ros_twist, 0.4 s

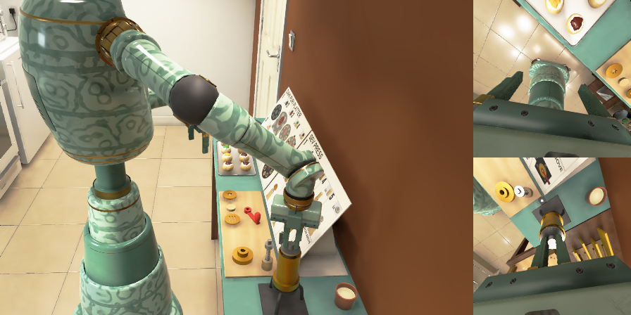R 269 -636 211, -1 -1 -100, 72 -70 0, 15. L 346 35 142, 0 0 -100, 0 -100 0, 110. Base. Camera -252 -1186 881, 46 73 -51, 86 -51 4

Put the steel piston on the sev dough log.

right_twist: {linear: {x: 0.000, y: -0.001, z: -0.055}, angular: {x: 0.00, y: 0.00, z: 0.00}}
right_gripper: {position: 0.008}
left_twist: {linear: {x: 0.000, y: 0.000, z: 0.000}, angular: {x: 0.00, y: 0.00, z: 0.00}}
left_gripper: {position: 0.110}
cmd_vel: {linear: {x: 0.000, y: 0.000}, angular: {z: 0.000}}
